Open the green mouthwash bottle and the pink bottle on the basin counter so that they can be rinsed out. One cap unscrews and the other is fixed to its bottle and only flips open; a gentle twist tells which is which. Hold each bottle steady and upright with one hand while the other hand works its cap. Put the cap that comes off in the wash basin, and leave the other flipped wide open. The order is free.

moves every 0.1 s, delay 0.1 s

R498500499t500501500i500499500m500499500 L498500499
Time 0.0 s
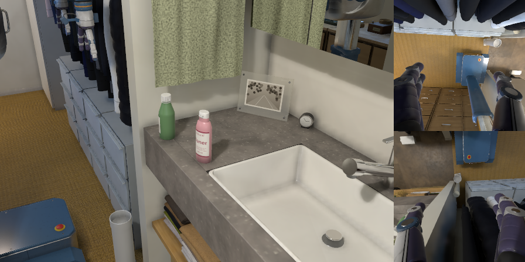C527 R401596597500600500452500588126t500425646i512574647m488574647e342484565 L348597696500600500548500412126t500575645i512426647m488426647e289484664

R498502499504501503500t500512500i500488500m500488500
R497509498510503509500
R498515495515504514500t500510499i500490499m500490499
R500518492517506517500t500507499i500490499m500490499
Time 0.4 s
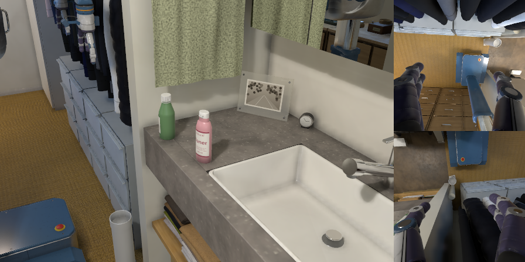C527 R400600598488598513456483588107t500437646i512561647m488561647e354488552 L347597696500600500548500412126t500575645i512426647m488426647e289484665

R501521489518507518500t500506500i500489500m500489500
R501522487519509519500t500506500i500489500m500489500
R501523484520510520500t500506500i500495500m500495500
R504524481520511520500t500507500i500496500m500496500
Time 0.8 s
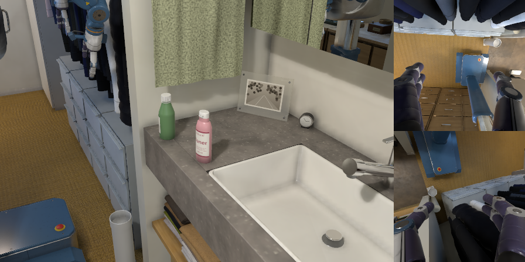C527 R402611594462581545480445581087t500446646i512550647m488550647e374508523 L348597696500600500548500412126t500575645i512426647m488426647e289484665

R506525476521513521500t500499500
R509524471520515521500t500506501i500491500m500491500
R511519468519516521500t500503500i500499500m500499500
R512513466519517521500t500504500i500498500m500498500
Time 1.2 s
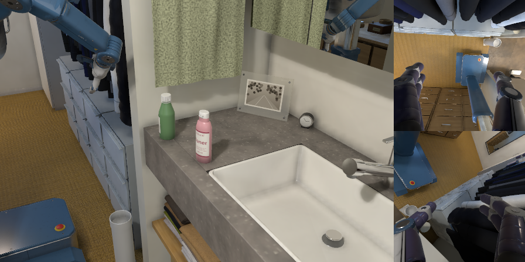C527 R408621584454548575518423561078t500450646i512545647m488545647e380536505 L348597696500600500548500412126t500575645i512426647m488426647e289484665

R513509466518519520500t500502499i500503500m500503500
R514507466517520519500
R515507466516521519500
R515507466514523519500
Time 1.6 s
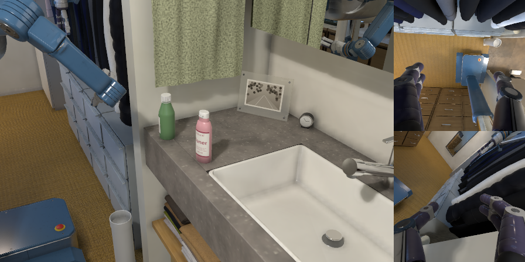C527 R416625572470515594555422530078t500452645i512547647m488547647e382550501 L348597696500600500548500412126t500575645i512426647m488426647e289484664

R517508465512525518500
R520507464512526517500
R525507465510527516500
R530507466509528515500
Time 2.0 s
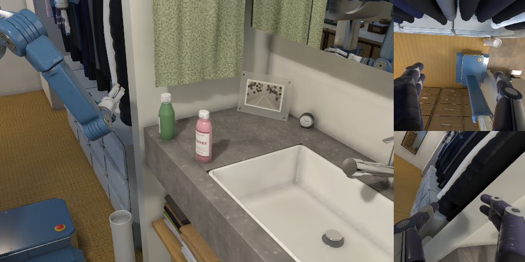C527 R429629557507496600577437492078t500452645i512547647m488547647e382559500 L348597696500600500548500412126t500575645i512426647m488426647e289484664

R534506467508529513500
R538505467508530512500
R539504467507530510500
R541503467507530510500
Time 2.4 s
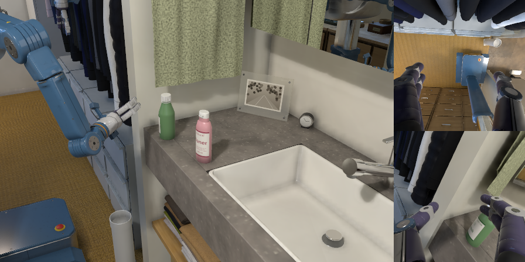C527 R445632545544491589576450457078t500452645i512547647m488547647e383564502 L348597696500600500548500412126t500575645i512426647m488426647e289484664

R542502468508530510500
R543501468509530510500
R542501468509529510500
R540500469511529510500
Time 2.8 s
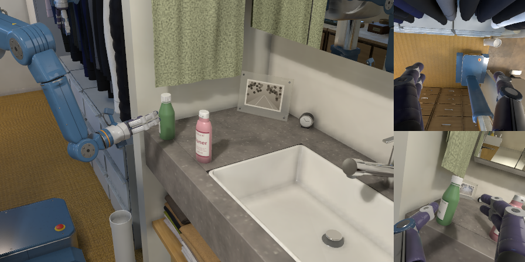C527 R464634530578490562556466424078t500452645i512547647m488547647e386565505 L348597696500600500548500412126t500575645i512426647m488426647e289484664

R538500469513530511500
R535500470515530512500
R528499475515526511500
R522500481514522510500
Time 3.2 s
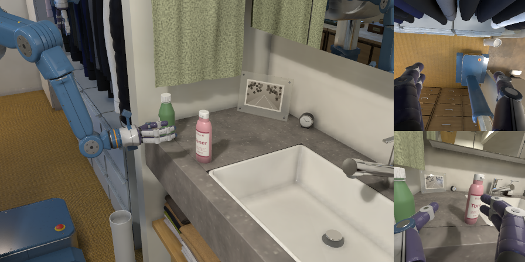C527 R481635517597495525524490404078t500452645i512547647m488547647e389563509 L348597696500600500548500412126t500575645i512426647m488426647e289484664

R513499489510515507500
R505498496505507504500
hold
hold
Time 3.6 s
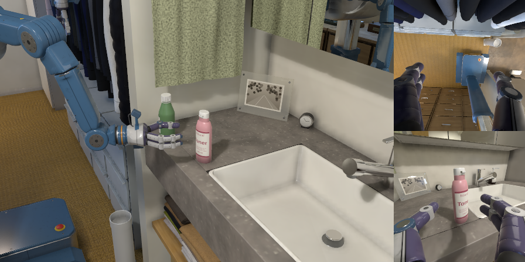C527 R485636513599500511511500401078t500452645i512547647m488547647e390562511 L348597696500600500548500412126t500575645i512426647m488426647e289484664

R497497500500500500500
hold
R501498499t500505500i500495500m500495500
R513499499
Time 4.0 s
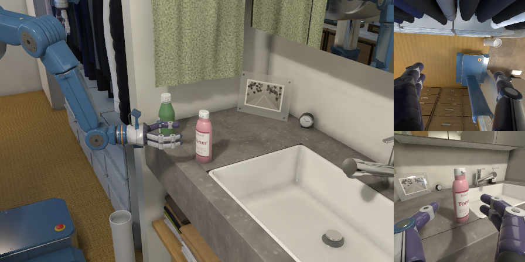C527 R486636514599500511511500401074t500454645i512545647m488545647e390562512 L348597696500600500548500412126t500575645i512426647m488426647e289484664

R524500499t500505500i500495500m500495500
R531501501t500501500i500499500m500499500
R532501502t500508500i500494500m500494500
R531500502t500501500i500499500m500499500
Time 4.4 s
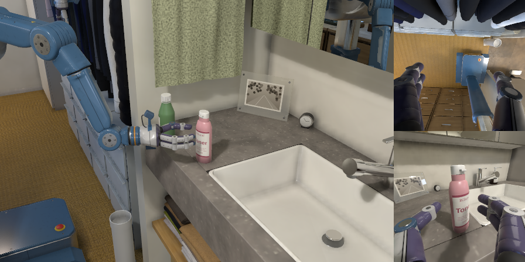C527 R498637514599500512512500401067t500458645i512542647m488542647e395569522 L348597696500600500548500412126t500575645i512426647m488426647e289484664

R526499502t500508500i500493500m500493500
R513499501t500499500i500500499m500500499
Ri500501500m500501500
R497496499i500502500m500502500
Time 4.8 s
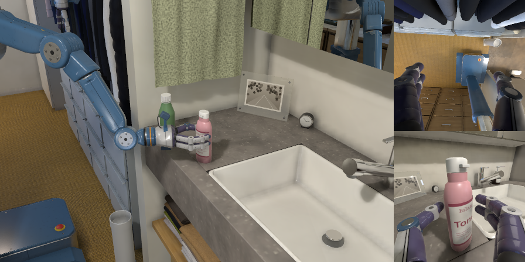C527 R506638515599500512512500401061t500461645i512539646m488539646e396575527 L348597696500600500548500412126t500575645i512426647m488426647e289484664

Rt500505500i500495500m500495500
Rt500505500i500495500m500495500
Rt500505500i500495500m500495500
Rt500505500i500495500m500495500
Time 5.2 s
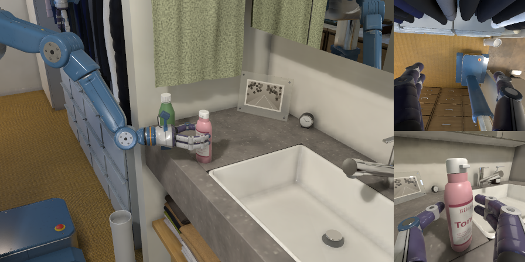C527 R506638515599500511511500401054t500465645i512535646m488535646e396575527 L348597696500600500548500412126t500575645i512426647m488426647e289484664

Rt500505500i500495500m500495500
Rt500505500i500495500m500495500
Rt500505500i500495500m500495500
Rt500505500i500495500m500495500
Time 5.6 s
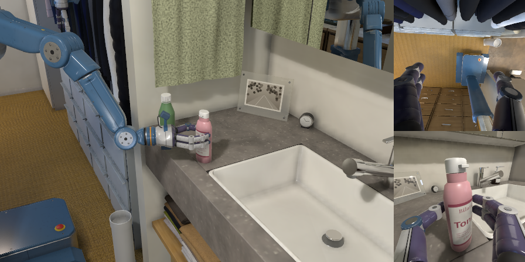C527 R506638515599500511511500401043t500470646i512530647m488530647e396575527 L348597696500600500548500412126t500575645i512426647m488426647e289484664

Rt500506499i500496499m500495499
Rt500518495i500487497m500487497
Rt500528488i500478493m500478493
Rt500528488i500477493m500477493
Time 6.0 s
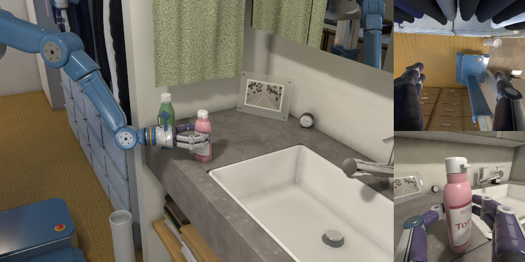C527 R506638515599500511511500401012t500488640i512517643m488517643e396575527 L348597696500600500548500412126t500575645i512426647m488426647e289484664

Rt500524489i500477492m500479493
Rt500513496i500486496m500486496
Rt500508499i500490498m500490498
Rt500508498m500491498
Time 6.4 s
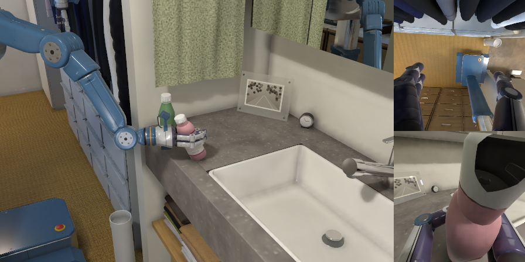C527 R506638515599500511511500401000t500500636i512505641m488505641e396575527 L348597696500600500548500412126t500575645i512426647m488426647e289484664

Rt500510496i500489497m500489497
Rt500511495i500488495m500488495
Rt500512495i500487495m500487495
R496496498t500513493i500487494m500487494
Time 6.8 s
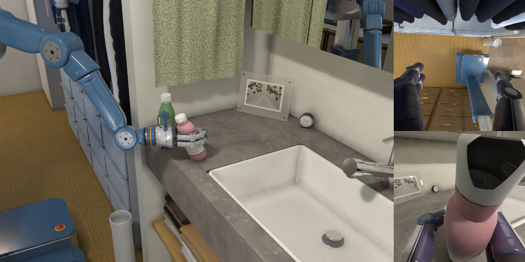C527 R506638515599500511511500401000t500502638i512504642m488504642e396575527 L348597696500600500548500412126t500575645i512426647m488426647e289484664

Ri500486494m500487494
Rt500514492i500485493m500486493
R496496499
Rm500486493
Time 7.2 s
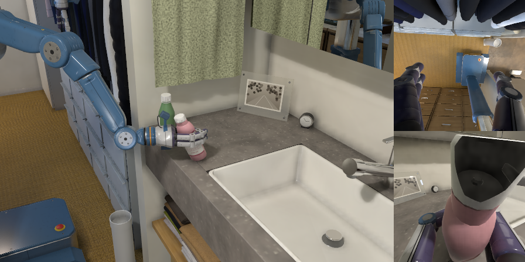C527 R505638515599500511511500401000t500502639i512503643m488503643e396575527 L348597696500600500548500412126t500575645i512426647m488426647e289484664

Rt500515491i500485493m500485493
R498497499499500502500i500484492
R501497499498500505500m500484492
R504498500498500509500t500516489i500483491
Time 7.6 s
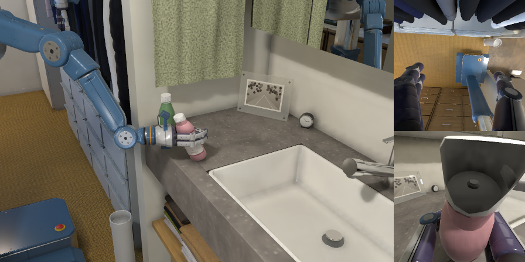C527 R506638515599503511511500401000t500502639i512503644m488503644e397573527 L348597696500600500548500412126t500575645i512426647m488426647e289484664

R506499500497500512500t500516490
R507500501497500514500
R506501501497500514500m500484491
R506501501497500514500
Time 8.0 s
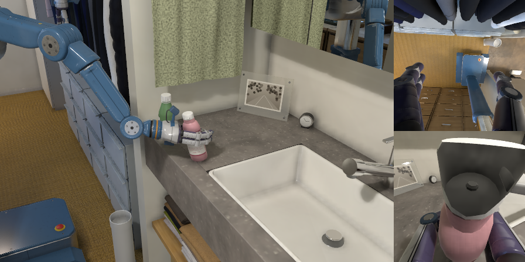C527 R511640516596524511512498401000t500503640i512503644m488503644e397568526 L348597696500600500548500412126t500575645i512426647m488426647e289484664

R505501501497500513500
R503500501497500511500t500511493i500488494m500488494
R500500501498500509500t500506498i500492497m500492497
R497499501498501506500t500502499i500495498m500495498
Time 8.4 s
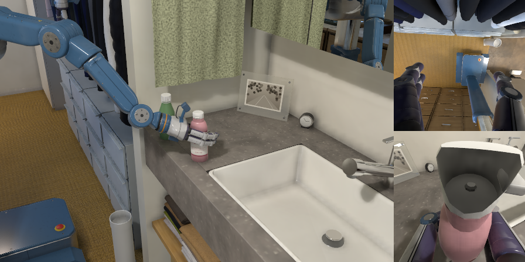C527 R514642517592538510513496401000t500502641i512504645m488504645e397567527 L348597696500600500548500412126t500575645i512426647m488426647e289484664

R495497500t500504498i500493497m500493497
R494496499500500501500t500508496i500490495m500490495
R494497499t500511494i500488494m500488494
Rt500514491i500486492m500485492
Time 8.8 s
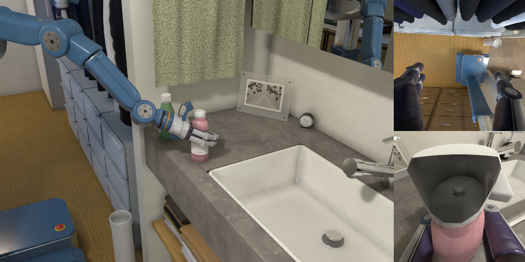C527 R514642517591540510513496401000t500502641i512503645m488503645e398566527 L348597696500600500548500412126t500575645i512426647m488426647e289484664

Rt500516490i500484491m500484491
Rt500517488i500483490m500483490 L498500499
Rt500509493i500490494m500490494
Rt500484503i500513502m500513502
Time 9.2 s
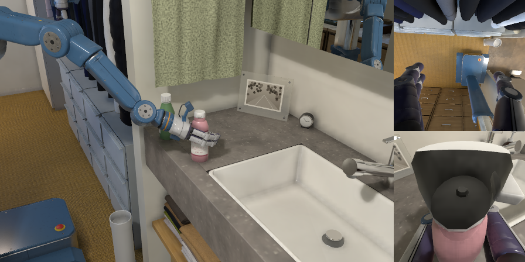C527 R514642517591540510513496401000t500503640i512503644m488503644e398567527 L348597696500600500548500412126t500575645i512426647m488426647e289484664

Rt500466505i500532503m500531503
Rt500460506i500531504m500538503
Rt500466503i500528501
Rt500482500
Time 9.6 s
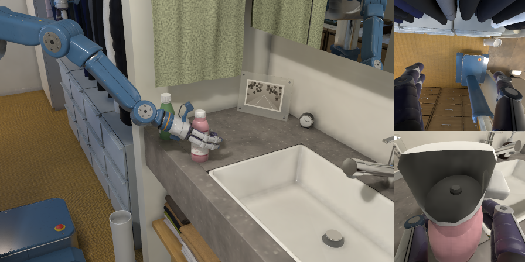C527 R514642517591540510513496401053t500465646i512533648m488536648e398567527 L348597696500600500548500412126t500575645i512426647m488426647e289484664

Rm500505499
Rt500499500i500503499m500501499
hold
hold
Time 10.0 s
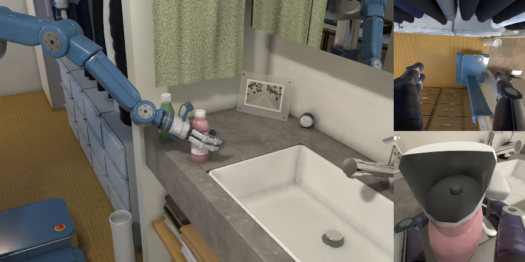C527 R514642517591540510513496401066t500458645i512541646m488541647e398567527 L348597696500600500548500412126t500575645i512426647m488426647e289484664

R489495499501499495500
R482493497503497488500
R477491495504496483500
R476491494504495481500
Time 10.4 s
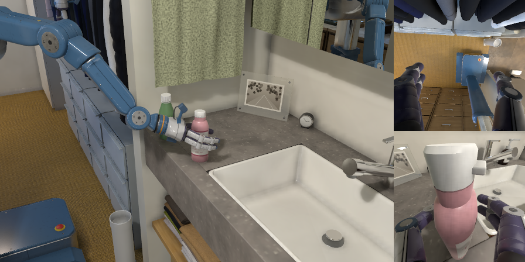C527 R510641516596526515516498401066t500458645i512541646m488541646e396567525 L348597696500600500548500412126t500575645i512426647m488426647e289484664

R476491494504495481500
R477492496504495482500
R484493497503497487500
hold
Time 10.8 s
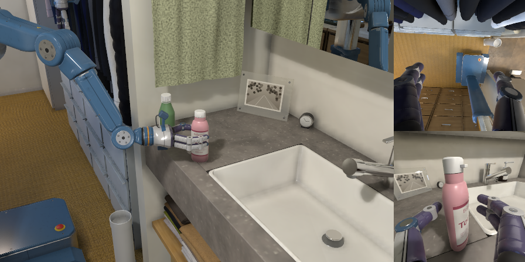C527 R502638515598501521521500402066t500458645i512541646m488541646e395574523 L348597696500600500548500412126t500575645i512426647m488426647e289484664

hold
hold
R495497500t500502500i500498500m500498500
R494497502t500504500i500497500m500497500
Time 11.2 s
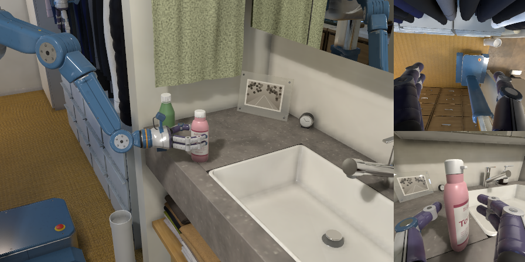C527 R502638515598500522522500402065t500459645i512541646m488541646e395574524 L348597696500600500548500412126t500575645i512426647m488426647e289484664

Rt500514498i500489499m500489499
Rt500505500i500495500m500495500
Rt500504500i500495500m500495500
Rt500504501i500496501m500496501
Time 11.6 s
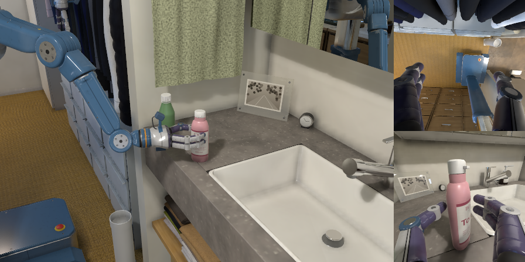C527 R501638516598500521521500402050t500467645i512534646m488534646e395574523 L348597696500600500548500412126t500575645i512426647m488426647e289484664

Rt500504500m500495500
Rt500504500i500495500m500495500
Rt500505500i500495500m500495500
Ri500495500m500495500
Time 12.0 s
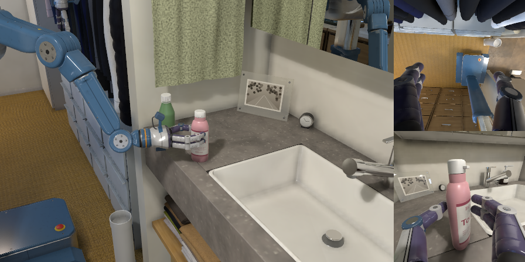C527 R501638516598500521521500402040t500472646i512528647m488528647e395574523 L348597696500600500548500412126t500575645i512426647m488426647e289484664

Rt500499500i500495500m500499500
Rt500509497i500493498m500493498
Rt500522492i500485495m500484495
Rt500532486i500477492m500477492
